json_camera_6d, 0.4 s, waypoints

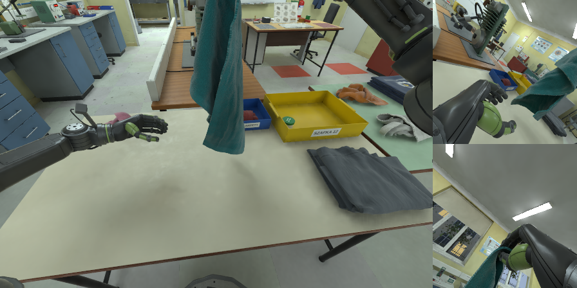R 34 -361 270, -98 12 17, -20 -71 -67, 0, tips 17 42 123, 22 56 126, 4 54 123, -13 50 122, -28 53 109. L -187 -41 555, 95 32 4, -21 70 -68, 50, tips 15 -14 124, 21 -79 126, 4 -79 125, -12 -80 122, -28 -82 109. Base. Head 8 44. Camera 529, 0 -72 -70
{"right": {"position": [0.034, -0.361, 0.270], "rotation": [-0.037, 0.693, -0.720, -0.201, -0.711, -0.674], "gripper": 0.000, "thumb": [0.017, 0.042, 0.123], "index": [0.022, 0.056, 0.126], "middle": [0.004, 0.054, 0.123], "ring": [-0.013, 0.050, 0.122], "little": [-0.028, 0.053, 0.109]}, "left": {"position": [-0.187, -0.041, 0.555], "rotation": [0.244, -0.640, -0.728, -0.211, 0.698, -0.684], "gripper": 0.050, "thumb": [0.015, -0.014, 0.124], "index": [0.021, -0.079, 0.126], "middle": [0.004, -0.079, 0.125], "ring": [-0.012, -0.080, 0.122], "little": [-0.028, -0.082, 0.109]}, "base": [0.000, 0.000, 0.000], "head": [0.138, 0.768]}

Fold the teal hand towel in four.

{"right": {"position": [0.033, -0.360, 0.269], "rotation": [-0.037, 0.693, -0.720, -0.201, -0.711, -0.674], "gripper": 0.000, "thumb": [0.017, 0.054, 0.117], "index": [0.020, 0.046, 0.122], "middle": [0.004, 0.052, 0.123], "ring": [-0.013, 0.050, 0.122], "little": [-0.028, 0.052, 0.109]}, "left": {"position": [-0.187, -0.041, 0.554], "rotation": [0.251, -0.633, -0.732, -0.212, 0.702, -0.680], "gripper": 0.050, "thumb": [0.015, -0.014, 0.124], "index": [0.021, -0.079, 0.126], "middle": [0.004, -0.079, 0.125], "ring": [-0.012, -0.080, 0.122], "little": [-0.028, -0.082, 0.109]}, "base": [0.000, 0.000, -0.001], "head": [0.129, 0.783]}
